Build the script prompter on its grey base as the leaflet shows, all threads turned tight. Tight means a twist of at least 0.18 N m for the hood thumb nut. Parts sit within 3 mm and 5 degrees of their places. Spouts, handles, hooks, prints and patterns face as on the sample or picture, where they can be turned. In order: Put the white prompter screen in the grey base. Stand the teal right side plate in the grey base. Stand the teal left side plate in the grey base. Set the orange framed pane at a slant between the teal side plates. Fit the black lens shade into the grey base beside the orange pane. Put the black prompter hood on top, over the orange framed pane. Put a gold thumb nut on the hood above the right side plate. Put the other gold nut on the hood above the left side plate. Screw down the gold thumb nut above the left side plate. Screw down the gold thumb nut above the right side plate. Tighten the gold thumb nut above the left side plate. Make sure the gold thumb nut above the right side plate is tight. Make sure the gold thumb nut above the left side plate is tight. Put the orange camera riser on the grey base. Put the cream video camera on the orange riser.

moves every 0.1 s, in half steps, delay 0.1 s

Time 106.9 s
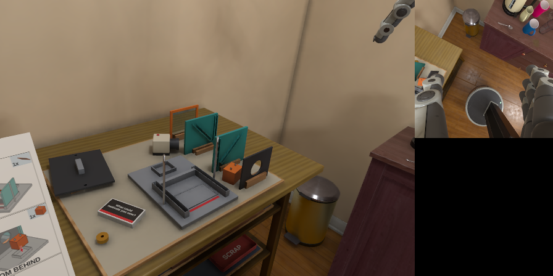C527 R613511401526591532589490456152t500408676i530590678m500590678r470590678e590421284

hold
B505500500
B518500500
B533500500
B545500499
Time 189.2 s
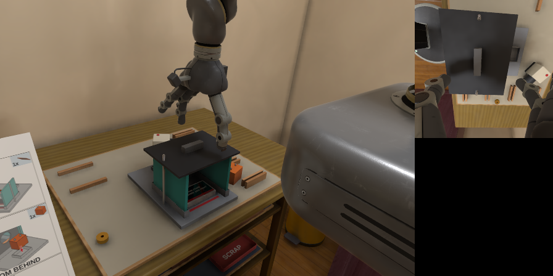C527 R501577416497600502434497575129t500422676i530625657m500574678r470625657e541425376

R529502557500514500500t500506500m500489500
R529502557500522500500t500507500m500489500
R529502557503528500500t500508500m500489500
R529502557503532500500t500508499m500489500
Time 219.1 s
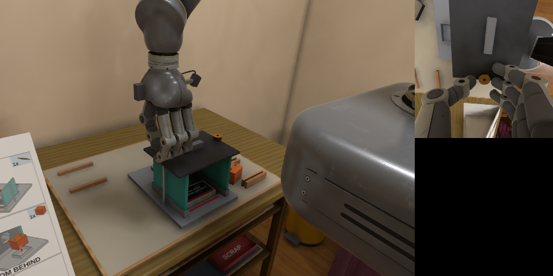C527 R480580393500600499569500427029t500473676i530525678m500525678r470524678e544437388

R500504500
hold
hold
Rt500504500i500497500m500496500r500497500
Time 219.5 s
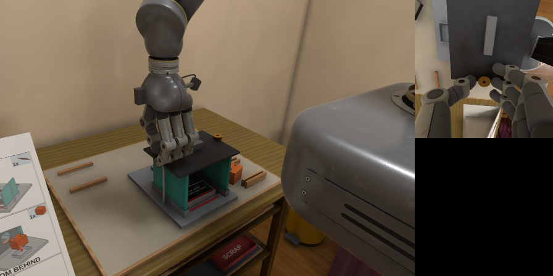C527 R480581393500600500569500427029t500473676i530525678m500525678r470524678e544437388

R500500500500504500500t500505500i500496500m500495500r500496500
R500500500500530500500t500505500i500496500m500495500e497498498
R500500500501560498500t500501500i500499500m500499500r500500501
R502500501501584498500t500507497i500498499m500496498r500498499e458470463
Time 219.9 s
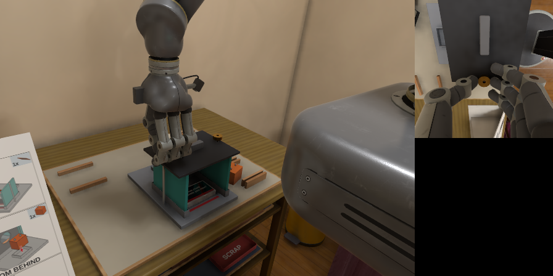C527 R480581393500600500550500413022t500477676i530521678m500522678r470521678e543436387

R500500500500600500500t500517492i500493497m500491496r500492497e449464451
R500498500502606501500t500524489i500488496m500486495r500488495
R500498500500610500500t500523489r500490496
R500498497500612500500t500521490m500484494
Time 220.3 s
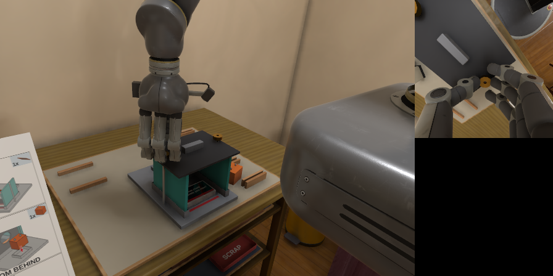C527 R480581393500600500472500404018t500482674i530511674m500523678r470511674e534430379

R499498494500610500500t500519492i500497499m500481494r500497500
R498498493500610500500t500516494i500499500m500481494r500499501
R496498495500610500500t500514495i500501501m500482495r500501502
R497498498500610500500t500512495i500502501m500486496r500503501
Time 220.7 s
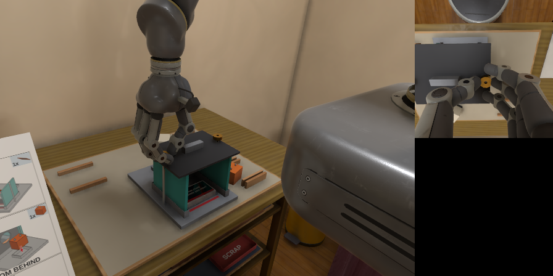C527 R481581393500600500409500458018t500482674i530509674m500523678r470509674e528427372

R497500498500610500500t500510497i500504502m500488497r500504502
R496500499500610500500t500506498i500505502m500490498r500505502
R496500499500610500500t500504499i500505502m500491498r500505502
R497500500500610500500t500503499i500505501m500493498r500504501
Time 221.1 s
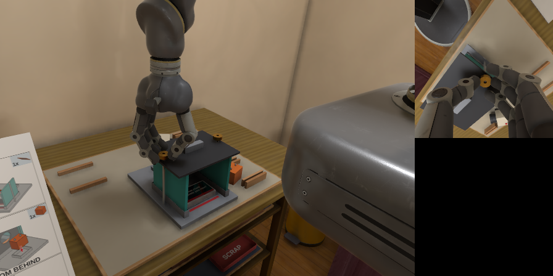C527 R480581392500600500409500541019t500480675i530514676m500522679r470514676e521426366

R497500500500612500500t500502499i500504501m500494498r500504501
R500502500500612500500t500502499i500503501m500495498
R500502500500610500500t500503499m500494498
R500500500500610500500t500506498i500499500m500493498r500499500
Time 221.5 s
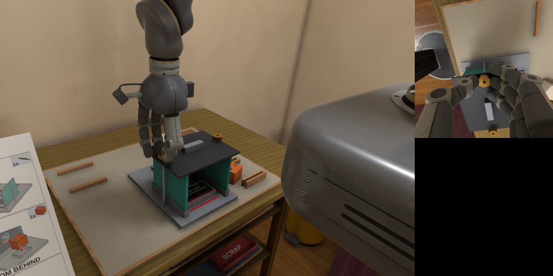C527 R480581392500600500471500596020t500478676i530518677m500522678r470517677e514425359

R500500500500610500500t500509497i500498499m500492497r500498499
R500502500500610500500
R500502500500612500500t500509497i500498499m500491497r500498499
R500500500500610500500r500499500
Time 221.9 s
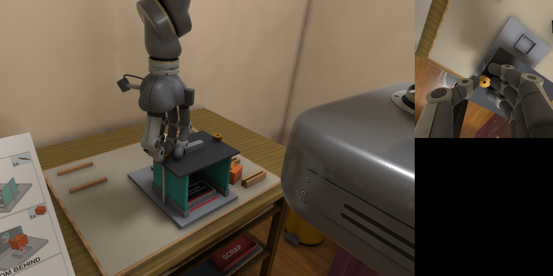C527 R480581392499600500544500590019t500479676i530516676m500522678r470516676e509426354

R502500501500610497500i500499500
R502500501498610499500
R502502501500610500500t500507497
R502502501501610498500
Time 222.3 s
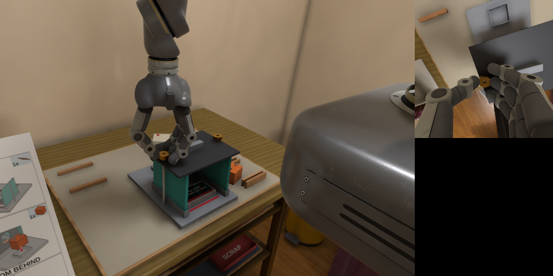C527 R480581393500600499599501515019t500480675i530515676m500522678r470515677e500429344

R502500501501610498500t500506498i500501500m500492497r500501500e466516462
R501500498500610500500
R503500500500610500500t500507498m500491497r500499500
R503502500500610500500t500508497i500499500m500490497
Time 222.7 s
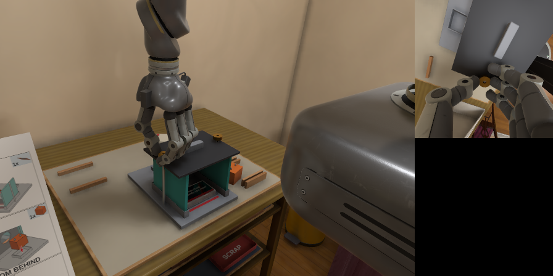C527 R480581393500600500582500443019t500479675i530516676m500522678r470516677e495431338

R501500498501608498500t500509497
R501500498500596500500
R500502500500576500500t500508497
R500500500500544500500t500507498m500491497r500501500
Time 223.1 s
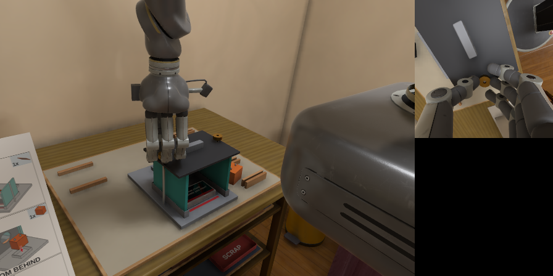C527 R480581393500600500513500401019t500480675i530515676m500522678r470514676e486439327

R500500500500516500500t500506498i500501500m500492498
hold
Rt500505498
Rt500504499m500493498
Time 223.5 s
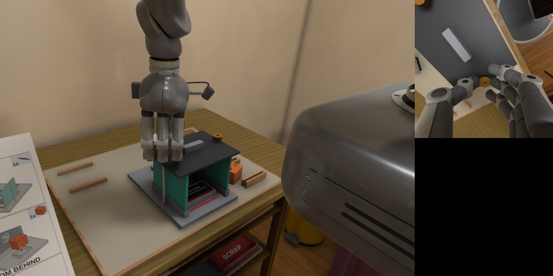C527 R480581393500600500506500400019t500480675i530516676m500522679r470515677e485440326

Rt500502499m500497499
Rt500499500m500501500
Rt500498500i500502500m500502500r500502500
Rt500497500i500504500m500503500r500504500
Rt500496500i500505500m500504500r500505500
Rm500502500
Rt500497500i500503501r500504501
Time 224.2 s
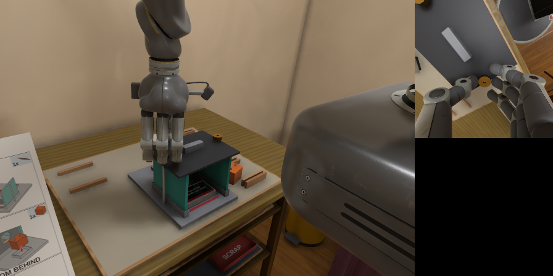C527 R480581393500600500506500400027t500476676i530520676m500526679r470519677e485440326

R501498498500496500500i500503501m500499499r500504501
R500496500500472500500i500503501r500504501
R500496500500442500500t500499500i500503501
R500496500500416500500
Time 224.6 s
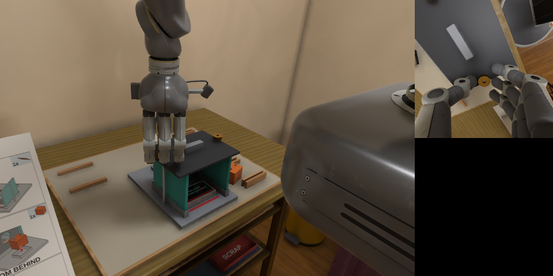C527 R480581393500600500529500404029t500474676i530524678m500525678r470524678e487437328

R500496500500398500500
R498498499500390500500e537470543
R498498499500388500500
R500498500500390500500
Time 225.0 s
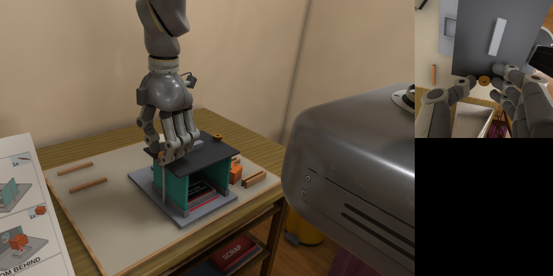C527 R480580393500600500590500456029t500473676i530524678m500525678r470524678e495431337

R500500500500390500500
R501500498500390500500
R501500498500390500500
R501500498500390500500
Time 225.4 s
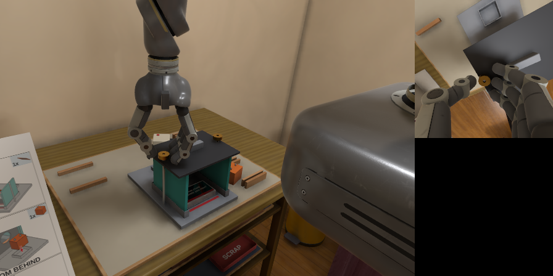C527 R480580392500600500592500539029t500473676i530525678m500525678r470524678e502427345

R501500498500390500500
R500498500500390500500
R502498501498390499500
R503500500498390499500
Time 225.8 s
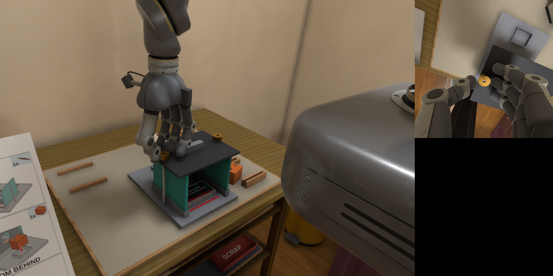C527 R480580392500600500531500595029t500473676i530525678m500525678r470524678e509425353

R503500500500390500500
R501500498500390500500
R500500500500390500500
R502500501498390499500
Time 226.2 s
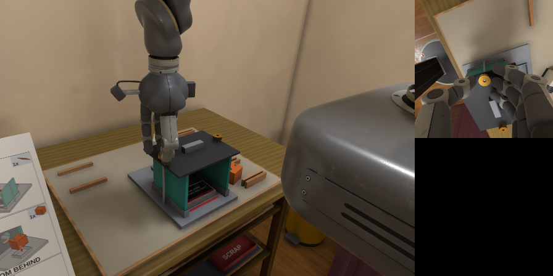C527 R480580392500600501448499586029t500473676i530525678m500525678r470524678e515425359

R502500501498390499500
R502500501499390502500
R502500501499390502500
R502500501500390500500
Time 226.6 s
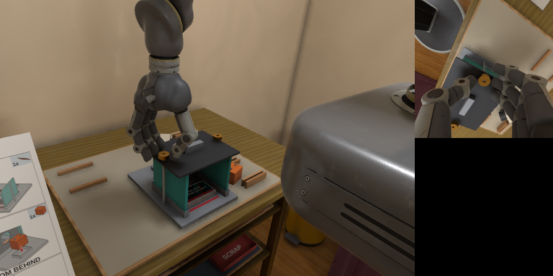C527 R480580392500600500401500517029t500473676i530525678m500525678r470524678e523425367

R500500500500390500500
R500500500498390499500
R499500502500390500500
R499500502500390500500
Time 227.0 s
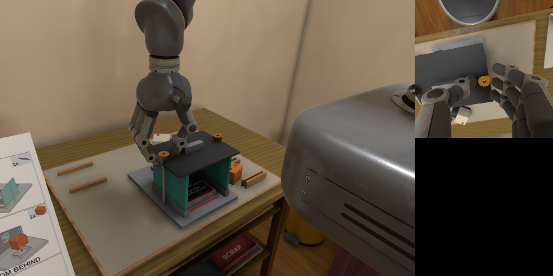C527 R480580393500600500416500445029t500473676i530525678m500525678r470524678e527427372

R500502500500390500500
R500502500500390500500
R499502502500390500500
R500502500500392500500
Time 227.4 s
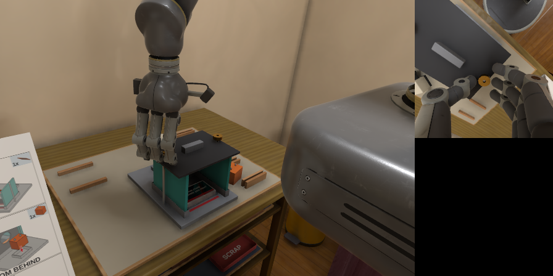C527 R480581393500600500497500400029t500473676i530525678m500525678r470524678e535430380

R498502499500396500500
R498502499500406500500
R500504500500422500500
R499502502500452500500
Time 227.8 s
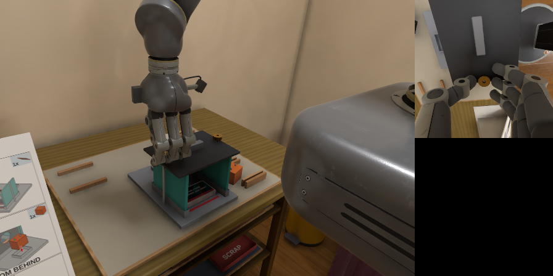C527 R480581393500600500558500419029t500473676i530525678m500525678r470524678e539433383

hold
R500500500500498500500
hold
Rt500502500i500498500m500498500r500499500
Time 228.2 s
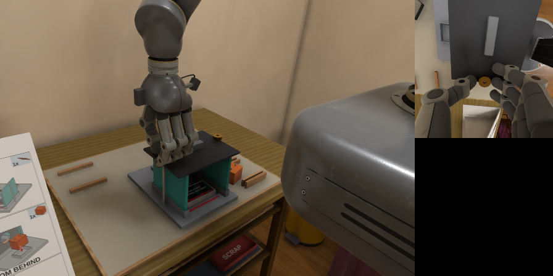C527 R480581393500600500570500428029t500473676i530525678m500525678r470524678e540434385

Rt500505500i500495500m500496500r500496500
R501500498500504500500m500496500
R501500498500526500500t500504500i500496500m500496500r500496500
R500500500500554500500t500504498i500498499m500498499r500499499e495496494
R500500500500580500500t500515494i500494498m500493498r500494498
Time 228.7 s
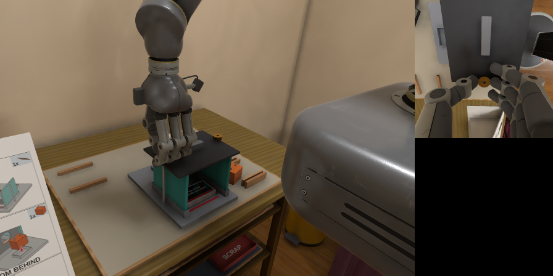C527 R480581393500600500553500415022t500477676i530519678m500522678r470520677e539434384

R500500500500598500500t500524489i500489495m500488495r500490496
R501500498500606500500t500523489i500490496m500487495r500490496
R501498496500608500500t500521491i500492498m500484495r500492498
R502498494500610500500t500518493i500497500r500497500
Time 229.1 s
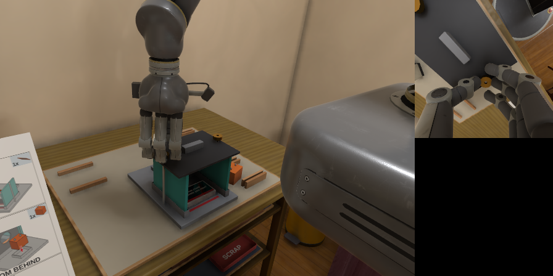C527 R480582393500600500477500403018t500483674i530509673m500524678r470510673e534431379

R499498494500612500500t500516494
R498498493500612500500t500514495i500501501m500486496r500501501
R496500495500610500500t500510496i500503502m500488497r500503502
R496500495500610500500t500507498i500505502m500490498r500505502
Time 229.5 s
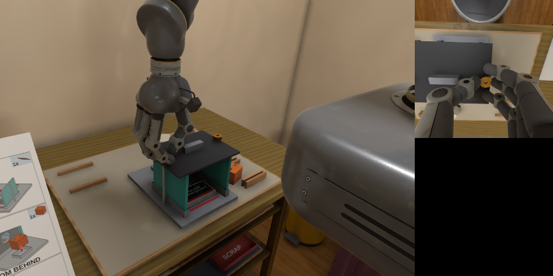C527 R481582393500600500411500454019t500482675i530509675m500524678r470510675e528428373

R497500498500610500500t500504499i500506502m500492498r500506502
R497500498500610500500t500502499i500506501m500493498r500506501
R497500498500612500500t500501499i500505501m500494498r500505501
R497500500500612500500t500501499i500503501r500503501
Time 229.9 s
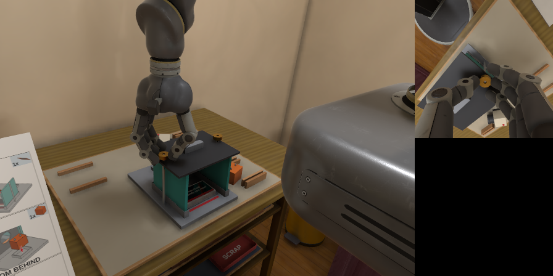C527 R480581392500600500407500537020t500479676i530515677m500523678r470517677e521426366

R498500499500610500500t500504499i500501501m500493499r500501501
R498500499500610500500t500508497i500498500m500492498r500498500
R500500500500610500500t500513495i500495498m500490497r500495498
R500500500501610498500t500511496i500496499r500496499
